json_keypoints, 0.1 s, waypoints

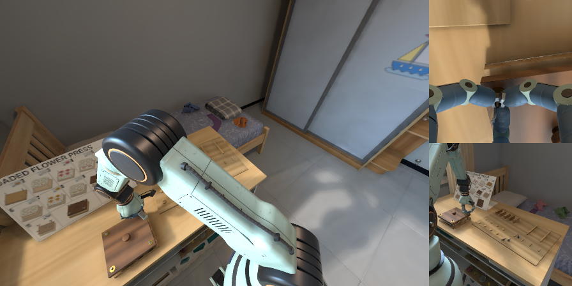R 440 274 61, -1 0 -100, -76 64 1, 8, tips 0 -14 131, 10 4 131, -9 6 131. Base. Camera 36 161 751, 57 -43 -70, -60 -80 0
{"arm": {"points": [440.5, 274.5, 181.1, 450.4, 265.3, 61.1, 428.8, 283.5, 61.2], "thumb": [0.0, -14.4, 131.2], "index": [10.2, 3.9, 131.0], "middle": [-9.2, 6.2, 130.8]}, "base": [0.0, 0.0, 0.000]}

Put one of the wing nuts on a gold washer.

{"arm": {"points": [441.1, 274.1, 180.3, 445.8, 266.0, 60.3, 434.5, 282.5, 60.4], "thumb": [0.0, -4.6, 124.9], "index": [-1.5, -5.0, 120.3], "middle": [-0.5, -1.8, 123.5]}, "base": [0.0, -0.4, -0.001]}
